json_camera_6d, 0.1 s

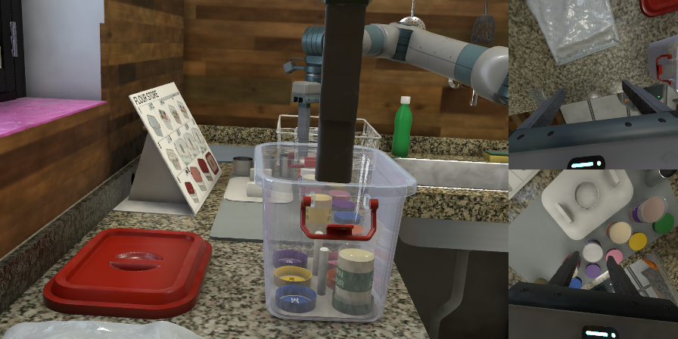R 144 -48 1352, -4 97 23, 74 -13 66, 63. L 66 -18 452, -4 97 23, 14 -22 96, 128. Base. Camera 392, 4 -97 -23
{"right": {"position": [0.144, -0.048, 1.352], "rotation": [-0.671, -0.198, 0.714, 0.740, -0.126, 0.661], "gripper": 0.063}, "left": {"position": [0.066, -0.018, 0.452], "rotation": [-0.989, -0.072, 0.131, 0.144, -0.221, 0.965], "gripper": 0.128}, "base": [0.000, 0.000, 0.000]}

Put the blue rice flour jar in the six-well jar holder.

{"right": {"position": [0.144, -0.043, 1.353], "rotation": [-0.671, -0.195, 0.715, 0.740, -0.123, 0.661], "gripper": 0.063}, "left": {"position": [0.066, -0.018, 0.452], "rotation": [-0.989, -0.071, 0.131, 0.144, -0.221, 0.965], "gripper": 0.128}, "base": [0.000, 0.000, 0.000]}
